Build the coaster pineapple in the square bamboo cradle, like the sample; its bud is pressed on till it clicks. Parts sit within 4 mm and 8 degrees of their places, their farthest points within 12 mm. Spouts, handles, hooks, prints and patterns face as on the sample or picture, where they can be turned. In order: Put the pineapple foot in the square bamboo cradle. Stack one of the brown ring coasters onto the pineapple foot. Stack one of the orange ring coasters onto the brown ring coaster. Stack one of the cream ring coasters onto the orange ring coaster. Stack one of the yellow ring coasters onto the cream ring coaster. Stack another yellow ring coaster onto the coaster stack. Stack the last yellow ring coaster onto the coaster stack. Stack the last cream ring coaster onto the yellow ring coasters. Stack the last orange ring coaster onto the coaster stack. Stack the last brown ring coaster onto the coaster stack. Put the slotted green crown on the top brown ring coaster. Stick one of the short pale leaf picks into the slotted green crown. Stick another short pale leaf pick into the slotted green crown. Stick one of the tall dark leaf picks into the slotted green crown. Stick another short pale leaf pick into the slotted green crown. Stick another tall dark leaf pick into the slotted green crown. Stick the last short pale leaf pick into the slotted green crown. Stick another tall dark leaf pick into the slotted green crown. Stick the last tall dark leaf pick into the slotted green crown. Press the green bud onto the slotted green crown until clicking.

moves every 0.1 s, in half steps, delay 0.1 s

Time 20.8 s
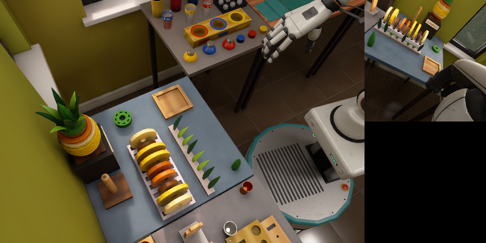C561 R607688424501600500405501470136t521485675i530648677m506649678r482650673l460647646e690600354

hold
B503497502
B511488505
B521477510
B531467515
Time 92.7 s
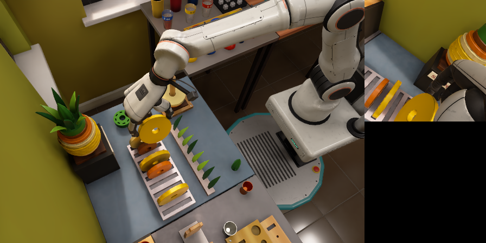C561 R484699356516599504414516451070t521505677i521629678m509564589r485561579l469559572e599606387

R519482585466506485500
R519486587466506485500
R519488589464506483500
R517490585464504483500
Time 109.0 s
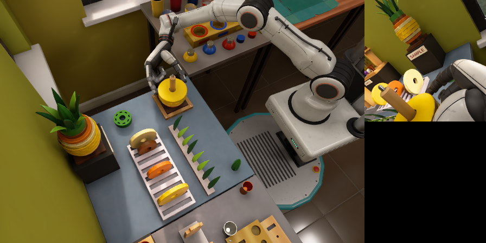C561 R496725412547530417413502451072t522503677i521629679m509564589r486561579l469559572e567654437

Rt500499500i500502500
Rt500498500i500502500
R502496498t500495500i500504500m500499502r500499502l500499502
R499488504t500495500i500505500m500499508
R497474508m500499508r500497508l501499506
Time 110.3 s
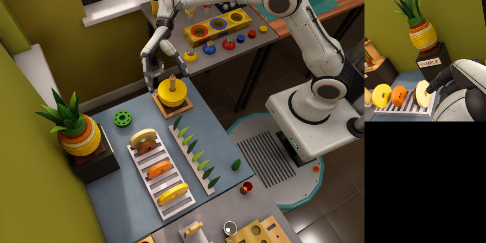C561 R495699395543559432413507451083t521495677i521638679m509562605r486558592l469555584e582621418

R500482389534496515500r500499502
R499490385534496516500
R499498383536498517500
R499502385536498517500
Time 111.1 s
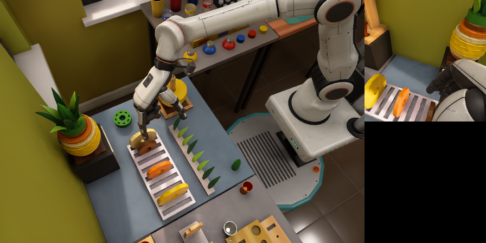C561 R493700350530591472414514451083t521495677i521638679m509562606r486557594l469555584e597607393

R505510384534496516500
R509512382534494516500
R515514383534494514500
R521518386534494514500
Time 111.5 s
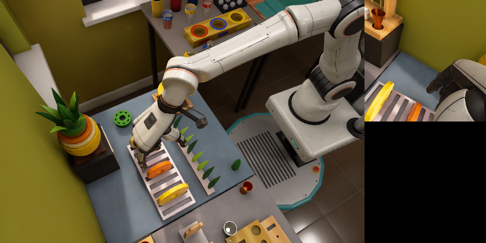C561 R493703326520598499414517452083t521495677i521638679m509562606r486557594l469555584e600606382

R530522395532494514500
R534522412528494514500
R530516437519496510500
R520510466511496505500
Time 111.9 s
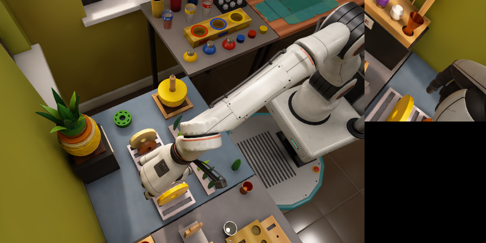C561 R498707305510597522414520453083t521495677i521638679m509562606r486557594l469555584e600609369

R509504489504498502500
R504500499
hold
R501498504500500500500
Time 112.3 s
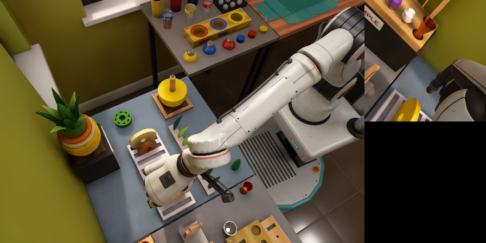C561 R500708303508596525414520452083t521495677i521638679m509562606r486557594l469555584e601610365

hold
R500498502
R500500502
R502506502502500502500
R502514502505498505500
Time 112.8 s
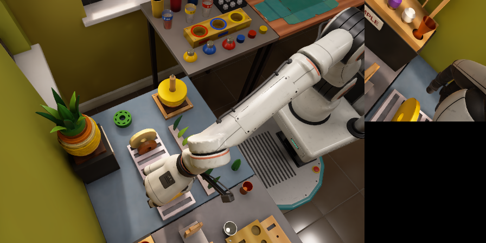C561 R500708303508596526414520453083t521495677i521638679m509562606r486557594l469555584e600610365

R504528501513496506500
R504542501517496508500
R504550499513498508500
R502546500507498505500
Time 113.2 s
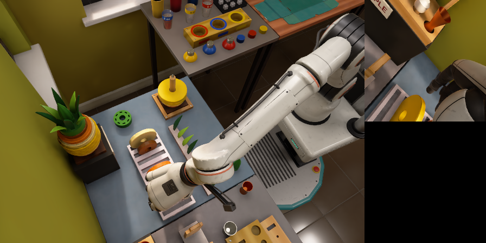C561 R500717303502593536414520453083t521495677i521638679m509562606r486557594l469555584e599612361

R502536502
R502528502t500501500i500499500
R502516502t500506500i500494500
R502510502t500510499i500490499
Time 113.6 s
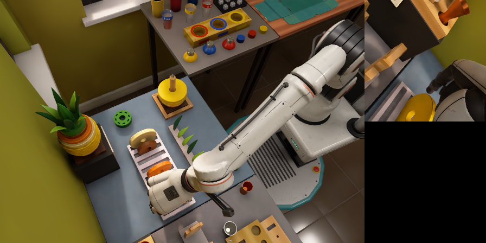C561 R500723303502593537414520452082t522496677i521636679m509562606r486557594l469555584e598614360

R500502502t500509499i500491499
Rt500501500i500499500m500500499r500500499l501500500
Rt500514502i501486502m500500496r500501497l501501498
Rt501528501i502473501m500499495r500500496l501501496
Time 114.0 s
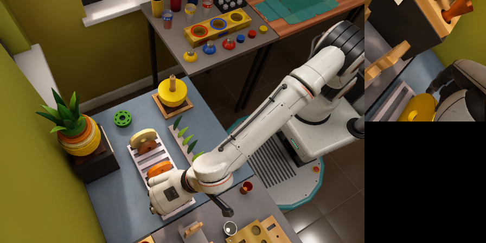C561 R500724303501593537414520452073t522502677i521630678m509562605r486557593l470555584e597614359

Rt501534499i502467499m500500495r500500496
Rt502535499i502466499m500500495r500500496l501501496
Rt502537498i502463498m500500496r500500496l501501497
Rm500500496r500501496l501501497
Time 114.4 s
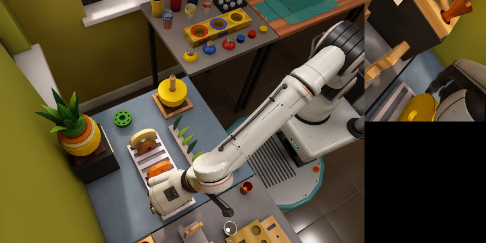C561 R500724303501593537414520452070t521504677i522628679m509562598r486557588l470557579e597614359

R502498502m500500496r500501496l500501497
R502488502m500500496r500501496l500501497
R502472502m500500496r499501496l500501497
R503448504496500499500
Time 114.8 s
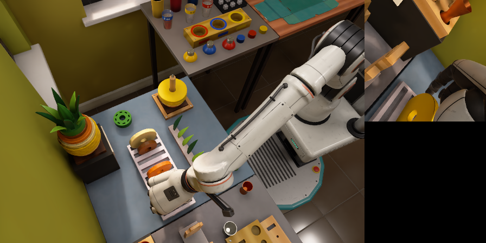C561 R500723303502593537414520452070t522504677i521628679m509562593r486558583l470558575e598614360

R511432509492502497500m500501497r499502498l500501498
R518416520483504494500
R524410535473506489500m500502499r500502498l500500499
R519414553468506486500
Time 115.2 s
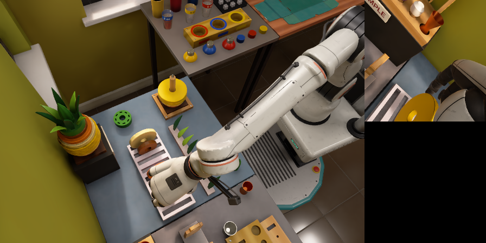C561 R503708305505596528414518452070t522504677i521628679m509563589r486560580l469560573e603609366

R514428566466506486500
R506446579466506484500
R501458587466506484500
R496470594466506484500
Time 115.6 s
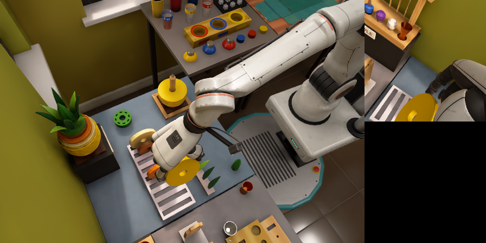C561 R506695318516599503414515451071t522504677i521628679m509564589r486560579l469559572e612602380

R493478600466506486500
R488486607466506484500
R485494613466506484500
R485500613466504484500
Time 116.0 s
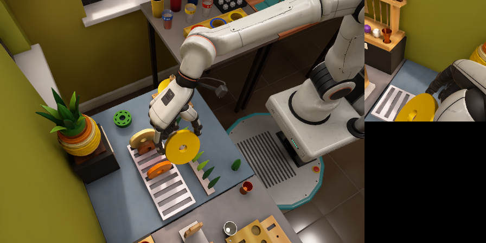C561 R505690341527593473413511452071t522504677i521628679m509564589r486560579l469559572e613600390

R485504613466504484500
R484504613466504485500
R483506615466502485500
R485506613466502484500
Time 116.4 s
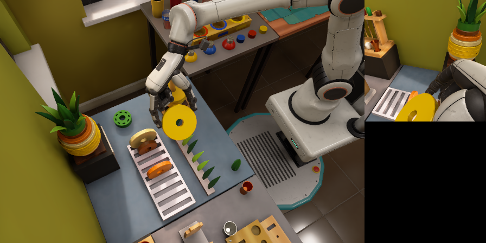C561 R502690361533581452413507451071t522504677i521628679m509564589r486560579l469559572e606603397

R485508613466502484500
R486508611466502484500
R486508611466500484500
R486508609466500484500
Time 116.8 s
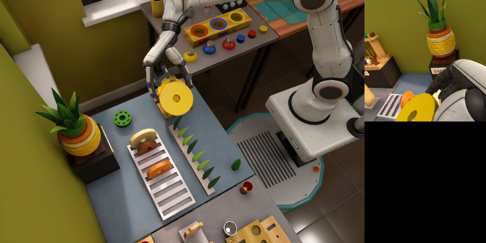C561 R499690384540562433413504452071t522504677i521628679m509564589r486560579l469559572e592611410

R487510605466500484500
R490510597468500484500
R491508586472500486500
R494506562479498489500
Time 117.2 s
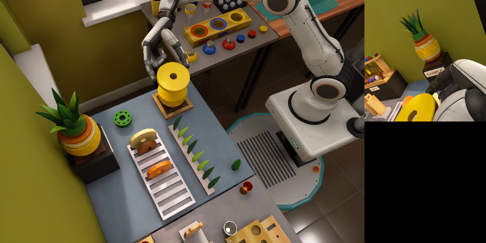C561 R496691408545537419412501452071t522504677i521628679m509564589r486560579l469559572e577631429

R497504536487498492500
R500500512
hold
hold
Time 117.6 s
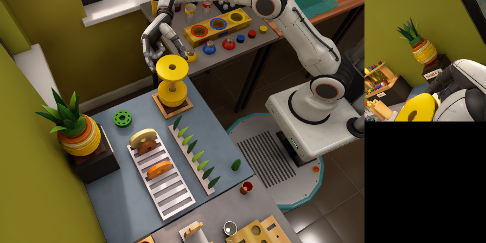C561 R495691413546531417413500451071t522504677i521628679m509564589r486560579l469559572e575637433

Rt501537498
hold
hold
R502510498498500498500
R502522496499500496500
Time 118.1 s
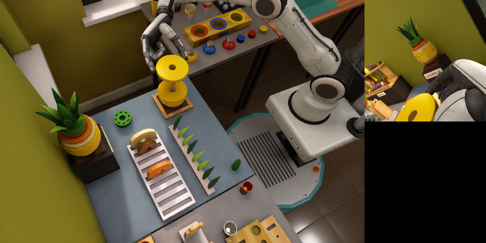C561 R495691413547531417413501451071t521504677i521628678m509564589r486560579l469559572e575637432

R504532497499500496500
R504536497
R504534499500500498500
R502530498
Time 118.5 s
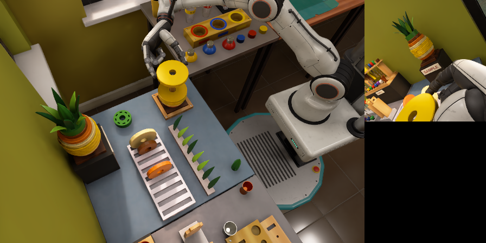C561 R495698412548529417413503451071t521504677i521628678m509564589r486560579l469559572e573640433

R502532498
R502536500
R502550500
R502562498
